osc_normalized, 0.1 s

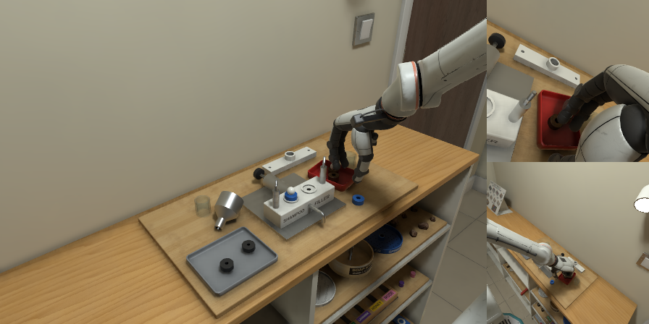R 546 -145 76, 2 -1 -100, 97 -26 2, 46, tips 21 33 177, 34 100 178, 9 100 178, -14 57 93, -30 56 85. Base. Camera 63 507 577, 70 -49 -52, -59 -81 -4

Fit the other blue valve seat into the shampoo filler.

[-0.022, 0.006, -0.003, 0.001, -0.003, -0.062, 0.33, 0.000, 0.000, 0.000, 0.000, 0.000, 0.000, 0.000, 0.000, 0.000, 0.000, 0.000, 0.000, 0.000, 0.000, 0.000, 0.000, 0.000, 0.000]
